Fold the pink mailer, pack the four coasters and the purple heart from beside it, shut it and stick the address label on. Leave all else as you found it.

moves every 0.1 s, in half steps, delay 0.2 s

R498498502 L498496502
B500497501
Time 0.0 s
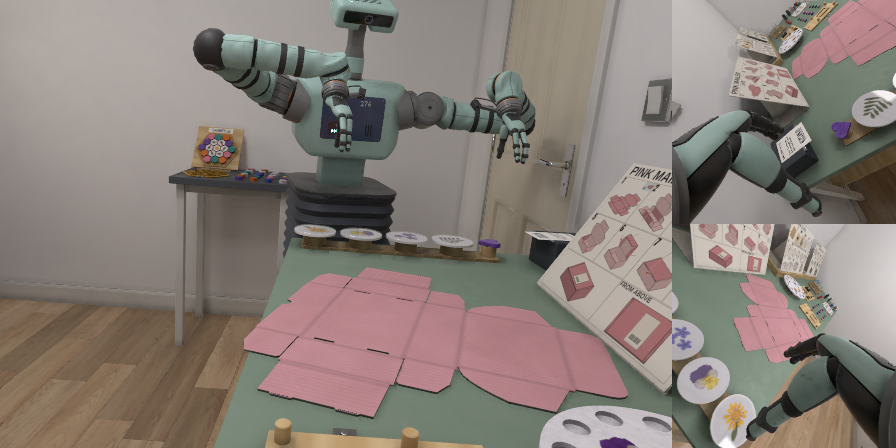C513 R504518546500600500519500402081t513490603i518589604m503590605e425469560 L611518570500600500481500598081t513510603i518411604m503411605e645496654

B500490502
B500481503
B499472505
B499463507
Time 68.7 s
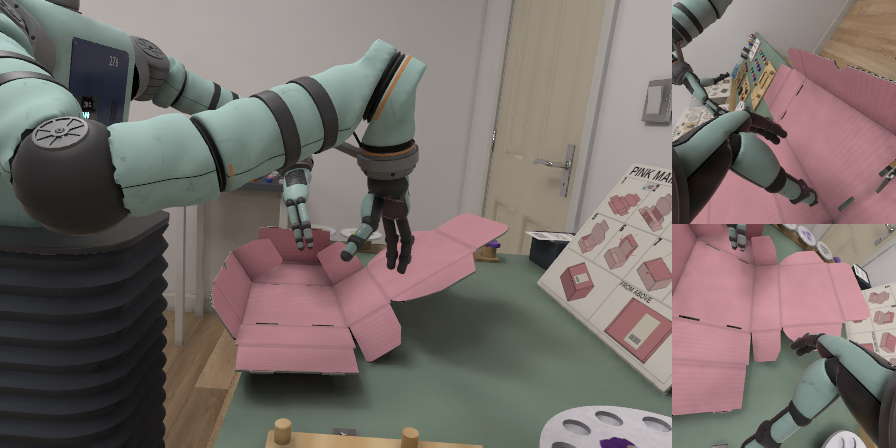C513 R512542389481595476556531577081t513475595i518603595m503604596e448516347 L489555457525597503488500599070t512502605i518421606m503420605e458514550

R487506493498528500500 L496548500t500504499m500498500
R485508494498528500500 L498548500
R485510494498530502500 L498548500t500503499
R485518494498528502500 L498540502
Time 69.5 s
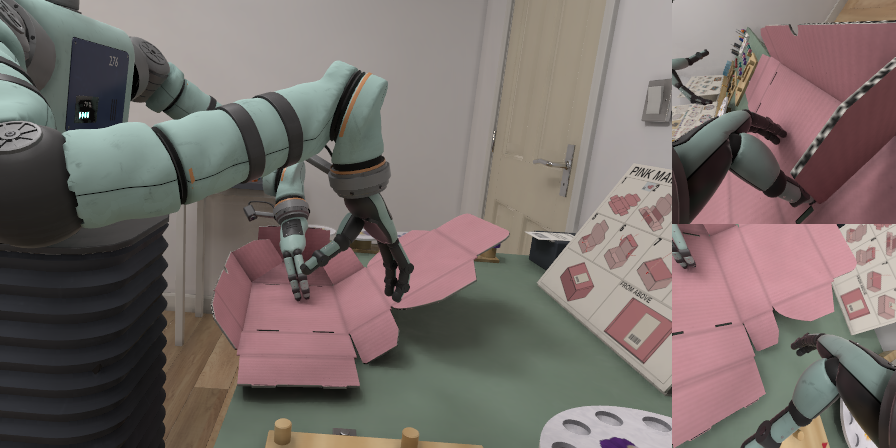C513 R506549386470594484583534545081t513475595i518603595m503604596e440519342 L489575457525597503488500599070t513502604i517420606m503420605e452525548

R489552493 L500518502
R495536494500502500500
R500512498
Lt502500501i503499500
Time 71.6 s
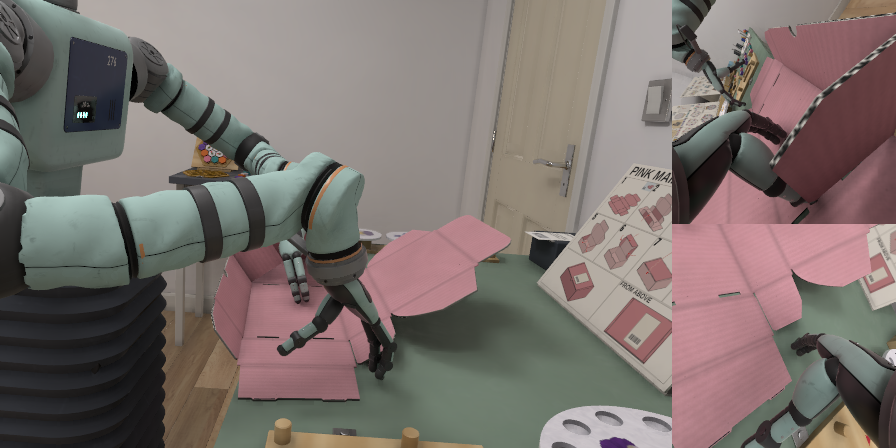C513 R502573382469594485585534541081t513475595i518603595m503604596e432530344 L489575457526597501488502599070t513502604i517420606m503420605e452526548

R486502499
R484502504500502502500m501497502e492508501 L497514506502504500500
R483502510500504504500 L495514515502506500500t501500500
R478502516498506504500m501496502 L496514523502508502500
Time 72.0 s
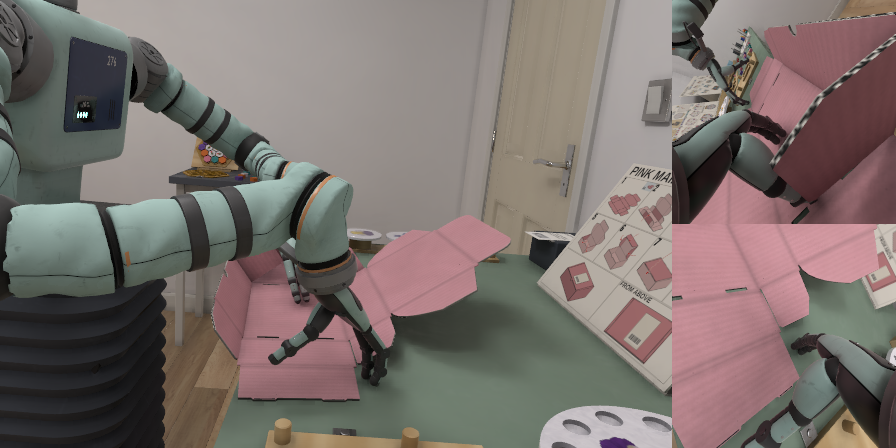C513 R500573382470594485585533540081t513475595i518603595m503606595e430531343 L489575458526597502488501599070t513501604i518418605m503420605e452525548

R474502523498506502500m502495503 L497514528502508502500i502503501
R473502527498506502500 L498514534500508500500t502505500i501505502
R473500527500508504500 L496514535500510500500t503506500i500508502
R473502527500508504500m502496502 L497512532500510500500t504507500i500510502
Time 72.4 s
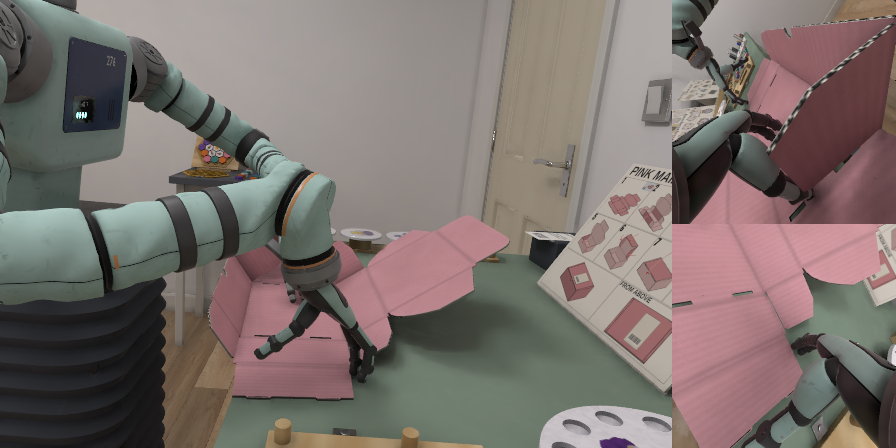C513 R496573385470595487587532536081t513475595i518603595m503605596e428532342 L488575461526597502493500600070t511498605i521412604m503420605e451523552

R474502525498506504500 L497512530500508500500i499511502
R478502520498506504500 L497514526500506500500t505507499i499512502
R488498515 L498514522t506507499i499512502
R499490508m501498502 L500514516502502502500i499512502
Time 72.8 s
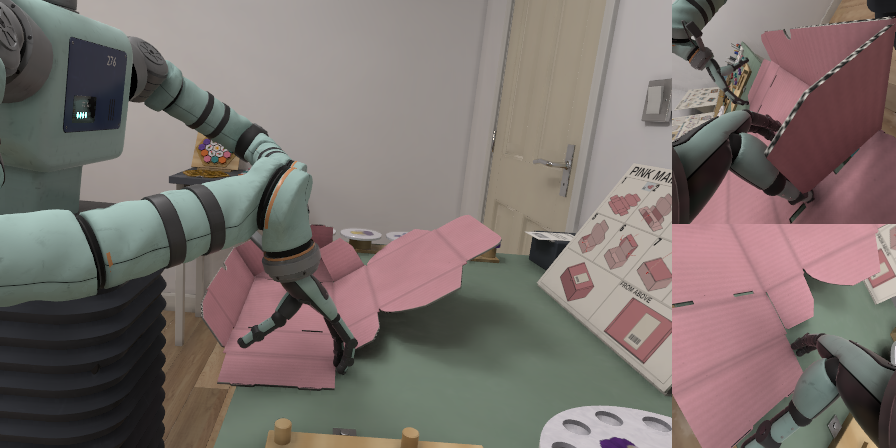C513 R490573390469594488589533531081t513475595i518603595m503603597e426533342 L487575466526597499499501600070t511500605i520414604m503420605e450520556

R510470503500500504500m501499501 Li499513502
R520440502m500501500 L501516508t507506499i499513502
R520434502m499502499 L501518508
R510460503m499503499 Lt507505499i499513501
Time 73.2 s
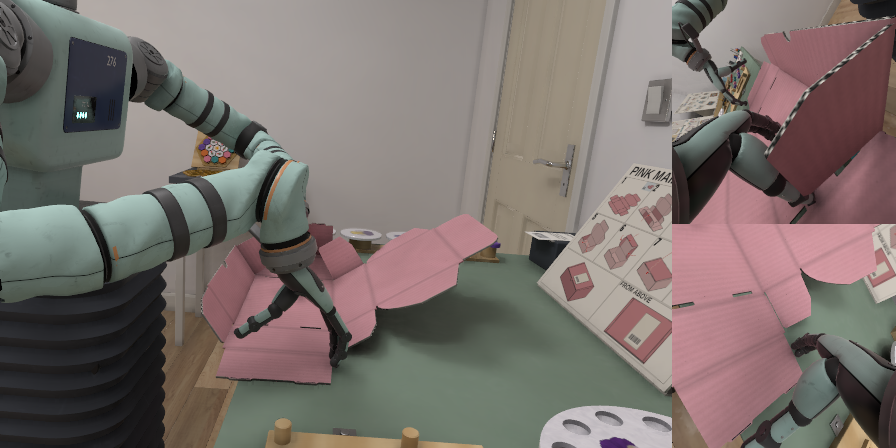C513 R492566392468594489589534530081t513475595i518603595m505601598e430529341 L487575467525597498501502600072t511503604i518417605m503420605e449520557

Rm499502499 Lt508504499
hold
Lt509503500i500513502
R500498502 Li500514502
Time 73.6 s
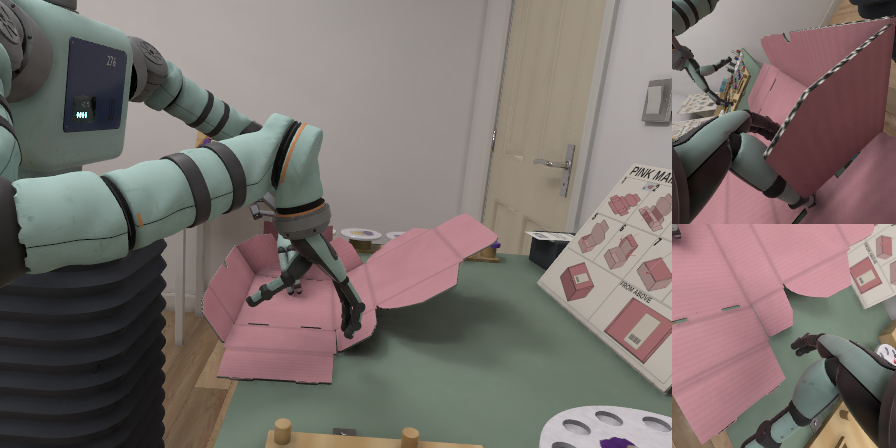C513 R493561392467594489589534530081t513475595i518603595m503604597e433526341 L487575467525597497502502600073t511504604i518418605m503420605e449520557

Lt510502500
hold
R500500504 Lt511502500
Li500515501
Lt511501500
Lt511501500
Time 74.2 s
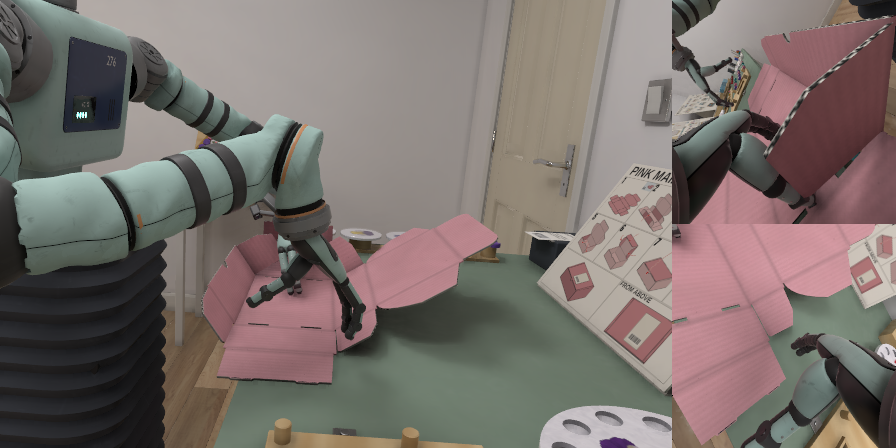C513 R493562392467594489589534530081t513475595i518603595m503604597e433526341 L487575467525597497502502600072t511503604i518418605m503420605e449520557

Rt501499500i502496504m500497504 Li499516501
Rt504498500i504511493m500505500 Lt512500500
Ri504514489m500507498
Rt501499501i502514489m500509497
Rt499500500i501508492m500508497 Lt512499500i499517501
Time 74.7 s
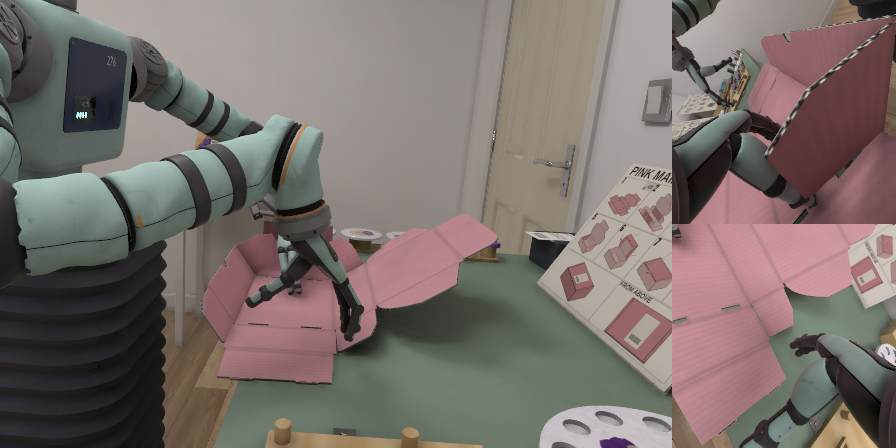C513 R493562392467594489589534530081t516474595i521610591m503607598e433526341 L487575467526597497502502600072t511504604i518418605m503420605e449520557

Rm500506498 Lt513499500
Rm500506497
Rm500506497 Lt513498500
Rm500505498
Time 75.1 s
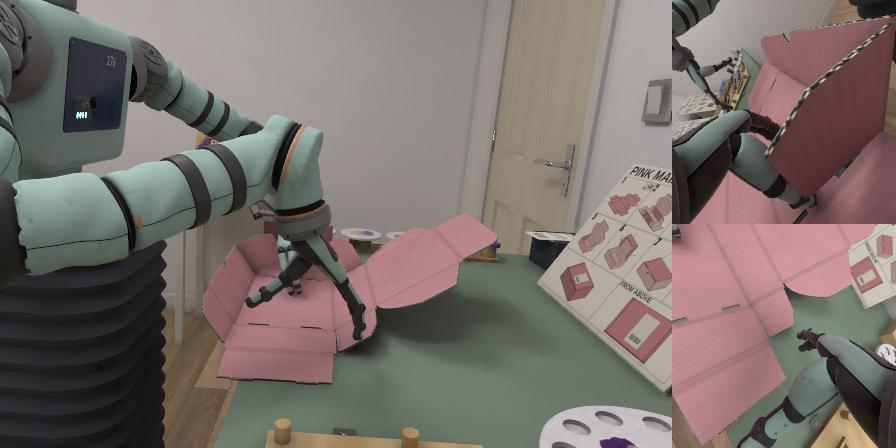C513 R493562392467594489589534530081t515474595i522618583m503617594e433526341 L487575467526597498502502600072t512503604i517419605m503420605e449519557

Rm500504498 Li500517501
Rm500504497
Rm500505496 Lt513497500
Lt513497501
R502498502m500503498 Li500518502
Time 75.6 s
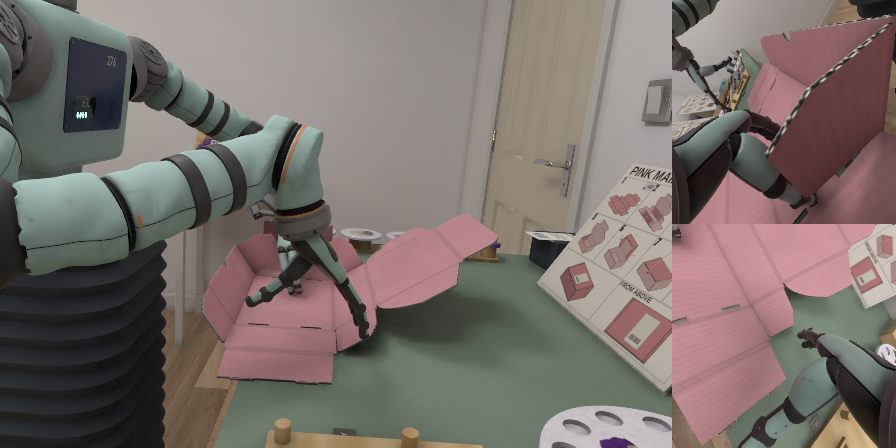C513 R493562392467594489589534530081t515474595i522618583m503625589e433526341 L487575467526597498502502600072t513503604i517419605m503420605e449519557

R521502492504482496500e497514510
R546510479509458491500 Lt512496500
R558516474511446489500 Lt509498500i500512501
R562518475511444489500 Lt502494501i500506501m500502500
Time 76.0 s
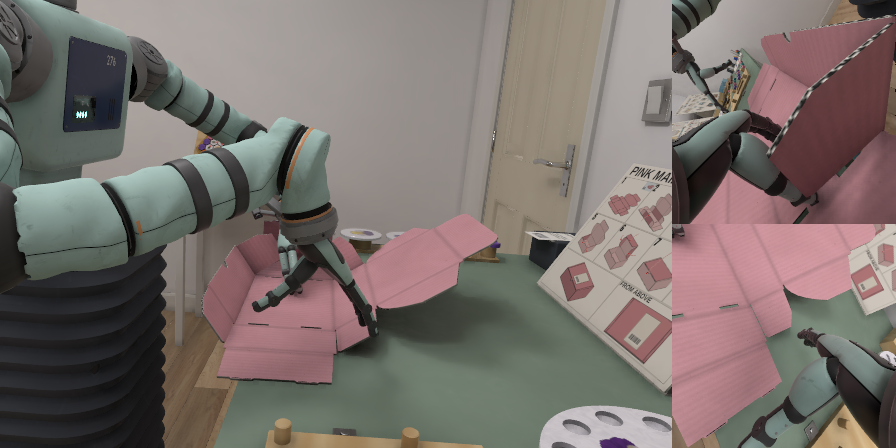C513 R500564388473596487582529550081t515474595i522618583m503627588e433528343 L487575467526597498502502600071t513503605i517419606m503420605e449519557

R564520481513444489500 Lt500487501i500508500m500504500
R565524489515444488500 Lt500486501i500509501
R565528503517446490500 Lt501489501i501508501
R563532522519450490500 Lt501492501i501508501m500499500
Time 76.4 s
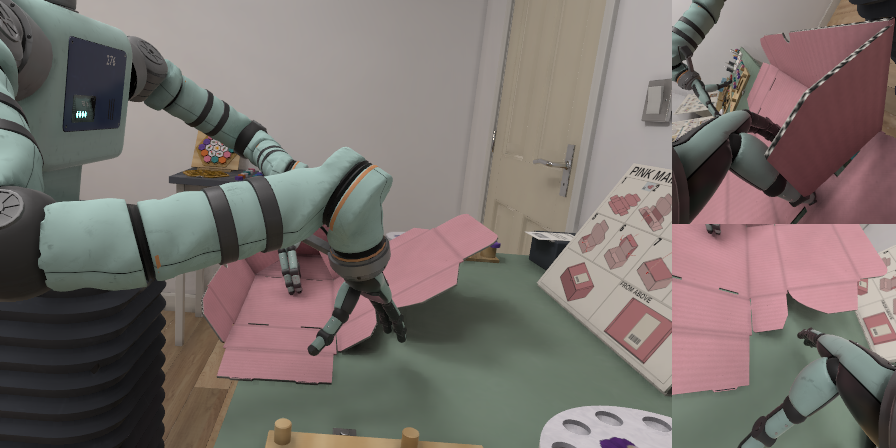C513 R512568385484598489559518579081t515474595i522618583m503627588e439530350 L486575468526597499501501600069t511501605i516417605m503423605e449519557

R542528552517466490500 Lt502495501i501507501
R515520581513488491500 Lt502496500i501506501m500498500
R496510597509500493500 Lt501497500i501505501
R488502600e496530535 Lt501498500i501504501m500499500
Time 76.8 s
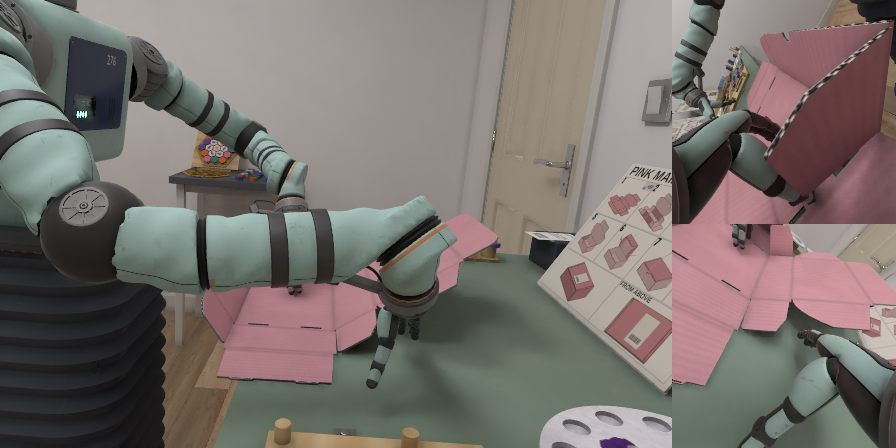C513 R521575395492600499538504593081t515474595i522618583m503627588e447531361 L486575468525597499500501600069t511501605i516417605m503422605e449519557

R479494571502510498500e484528516 Lt501499501m500499500
R469484531500520498500i501500501
R467478512498522498500i501499502 Lt500497501m500499500
R469482507500520500500i503498503m501500500
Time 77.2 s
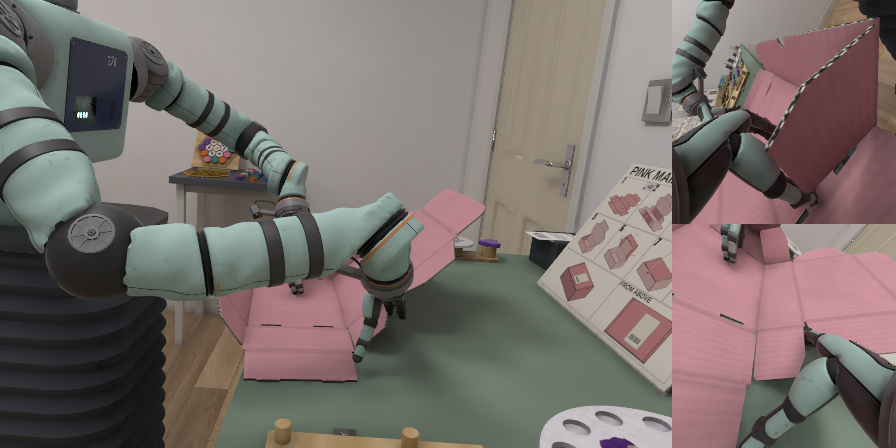C513 R516573410495600501547501588081t515474595i521618584m503626588e443537363 L487575468526597500499500600071t513503605i514419605m503421605e449519557

R461488512508526503500i505499501 Lt500494501i504503501
R452494517519536504500i506500499m502502498 Lt500492501i504505501m500501500
R456498517529530507500i507502498m502502498
R467500515537514512500i508504494m500501499 Lt500491501
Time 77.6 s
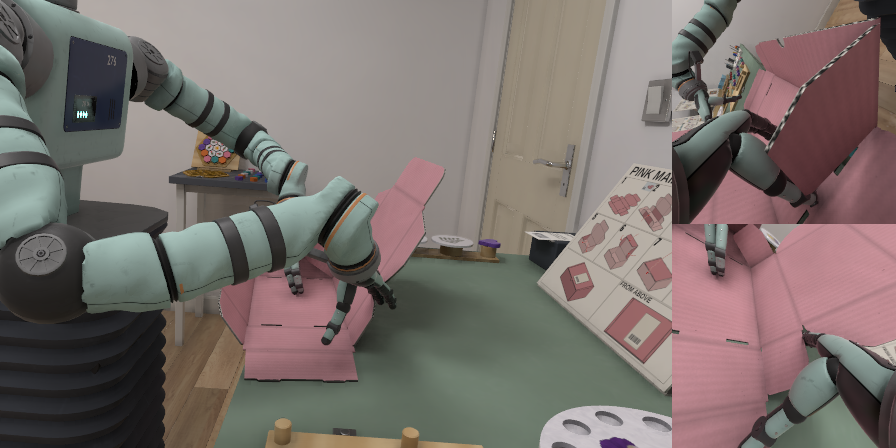C513 R508571412495599510564496576081t515474595i521617586m504627588e433542358 L487575468526597500499500600071t513503605i514419605m503421605e449519557

R479500510544496517500i508506492m499499500 Lt500492501
R486500501548480521500i506506492m499499501e503504510 Lt500493501i504504501
R499500490539464524500i504506492e546482517 Lt500494501i504504501m501499500
R510502483525450528500i500504494e589454525 Lt500496500i504503501
